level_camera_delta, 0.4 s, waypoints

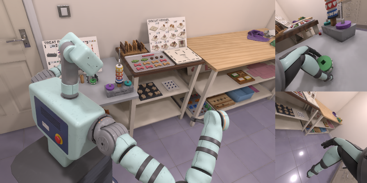R 380 675 518, 0 100 0, 63 0 78, 81, tips 13 -10 103, 18 89 104, 3 90 105. L -293 921 1163, 15 91 -40, -93 0 -36, 43, tips 13 -1 105, 13 -78 106, 5 -37 63. Base. Camera 942, 5 65 75, 100 -8 0

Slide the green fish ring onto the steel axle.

R500500500t500500500i500500500 L501502500500500500494t500495500i500505500m500500499 B500500500
